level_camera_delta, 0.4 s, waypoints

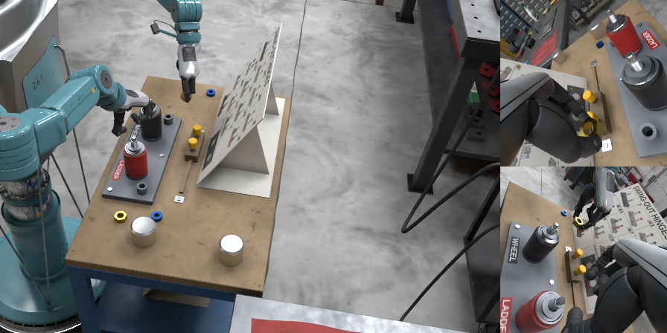R -205 948 1059, 1 100 1, 70 -1 72, 28, tips 16 17 107, 16 77 108, 6 43 74. L -96 999 1266, 0 100 0, -22 0 98, 11, tips 15 -29 124, 16 -66 125, 6 -44 63. Base. Camera 1123, 6 71 71, 100 -8 0

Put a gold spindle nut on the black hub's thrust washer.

R500500500500500500501t499500500i500500500m500501499 L470479482500449500489t502486496i502513496m500500500 B500500500
